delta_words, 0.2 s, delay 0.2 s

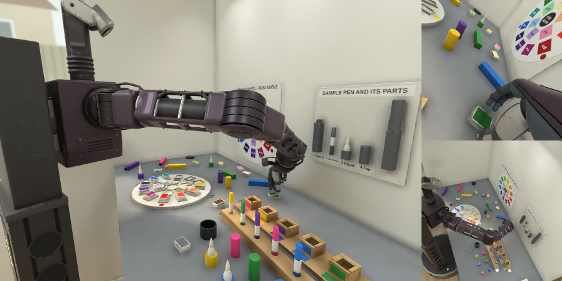R 222 318 702, 0 100 0, -2 0 100, 36, tips 13 15 104, 20 64 106, 5 64 105, -8 34 55, -18 33 50. Base. Camera 349, 0 19 98, 100 1 0

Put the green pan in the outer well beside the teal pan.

R down 12 away 1 tipaway 0 close 14t500507500i500490500m500493500r500500499l500501499 B500500500
